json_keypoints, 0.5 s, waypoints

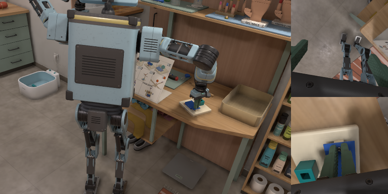R 48 -563 52, 1 -1 -100, -63 77 -1, 8. L 380 262 357, 0 0 -100, 0 -100 0, 110. Base. Camera -1281 -305 900, 85 4 -53, 10 -99 8
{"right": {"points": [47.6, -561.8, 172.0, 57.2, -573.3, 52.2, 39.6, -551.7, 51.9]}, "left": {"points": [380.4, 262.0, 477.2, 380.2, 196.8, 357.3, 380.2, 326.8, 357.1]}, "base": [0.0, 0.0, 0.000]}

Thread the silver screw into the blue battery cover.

{"right": {"points": [46.3, -561.9, 170.1, 57.1, -576.8, 50.3, 35.3, -549.6, 50.0]}, "left": {"points": [379.7, 261.5, 477.6, 379.5, 196.3, 357.7, 379.6, 326.3, 357.6]}}
